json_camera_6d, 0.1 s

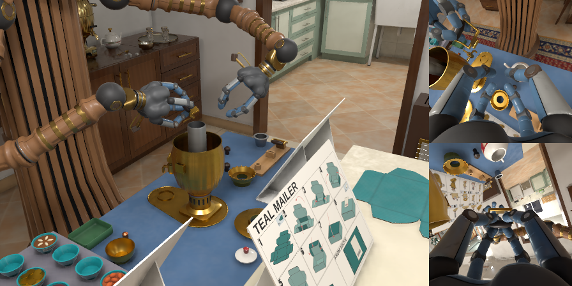R -99 -122 1353, 68 3 73, -2 -100 6, 23, tips 0 -22 178, 21 -1 178, -1 21 178, -21 0 178. L 44 -124 1447, -70 67 24, -41 -65 64, 34, tips 0 27 179, 27 0 179, 0 -27 179, -27 -1 179. Base. Camera 1504, -2 -89 -45
{"right": {"position": [-0.099, -0.122, 1.353], "rotation": [-0.728, 0.052, 0.683, -0.017, -0.998, 0.057], "gripper": 0.023, "thumb": [0.000, -0.022, 0.178], "index": [0.021, -0.001, 0.178], "middle": [-0.001, 0.021, 0.178], "ring": [-0.021, 0.000, 0.178]}, "left": {"position": [0.044, -0.124, 1.447], "rotation": [-0.584, -0.348, -0.733, -0.411, -0.652, 0.637], "gripper": 0.034, "thumb": [0.000, 0.027, 0.179], "index": [0.027, 0.000, 0.179], "middle": [0.000, -0.027, 0.179], "ring": [-0.027, -0.001, 0.179]}, "base": [0.000, 0.000, 0.000]}

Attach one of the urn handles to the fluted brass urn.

{"right": {"position": [-0.108, -0.117, 1.331], "rotation": [-0.729, -0.156, 0.667, 0.163, -0.985, -0.053], "gripper": 0.008, "thumb": [0.000, -0.013, 0.174], "index": [0.008, 0.005, 0.171], "middle": [0.006, 0.010, 0.173], "ring": [-0.008, -0.008, 0.171]}, "left": {"position": [0.061, -0.117, 1.461], "rotation": [-0.751, -0.350, -0.560, -0.285, -0.594, 0.752], "gripper": 0.034, "thumb": [0.000, 0.027, 0.179], "index": [0.027, 0.000, 0.179], "middle": [0.000, -0.026, 0.179], "ring": [-0.027, -0.001, 0.179]}, "base": [0.000, 0.000, 0.000]}
